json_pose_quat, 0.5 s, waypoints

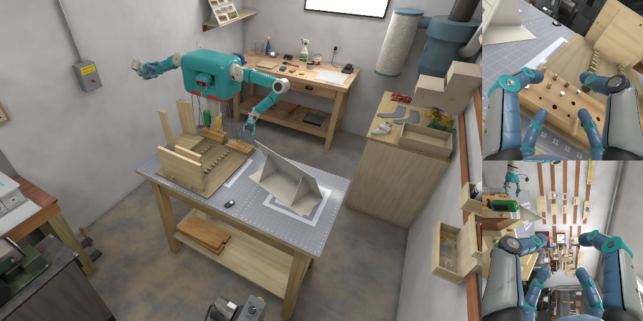R 351 -192 1409, 0 100 0, 71 0 71, 56, tips 0 -34 123, 35 0 123, 0 35 123, -35 0 123. L 287 469 1059, 93 20 -32, 37 -27 89, 63, tips 0 37 123, 40 0 123, 0 -40 123, -39 0 123. Base. Camera 1657 1228 2123, -67 -39 -63, -50 86 0
{"right": {"position": [0.351, -0.192, 1.409], "rotation": [0.271, -0.272, -0.653, -0.653], "gripper": 0.056, "thumb": [0.000, -0.034, 0.123], "index": [0.035, 0.000, 0.123], "middle": [0.000, 0.035, 0.123], "ring": [-0.035, 0.000, 0.123]}, "left": {"position": [0.287, 0.469, 1.059], "rotation": [0.283, 0.613, 0.534, 0.509], "gripper": 0.063, "thumb": [0.000, 0.037, 0.123], "index": [0.040, 0.000, 0.123], "middle": [0.000, -0.040, 0.123], "ring": [-0.039, 0.000, 0.123]}, "base": [0.000, 0.000, 0.000]}

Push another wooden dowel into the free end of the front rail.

{"right": {"middle": [0.000, 0.034, 0.123], "ring": [-0.034, 0.000, 0.123]}, "left": {"position": [0.267, 0.442, 1.041], "rotation": [0.275, 0.653, 0.407, 0.577], "gripper": 0.044, "thumb": [0.000, 0.027, 0.123], "index": [0.029, 0.000, 0.123], "middle": [0.000, -0.029, 0.124], "ring": [-0.029, 0.000, 0.123]}}
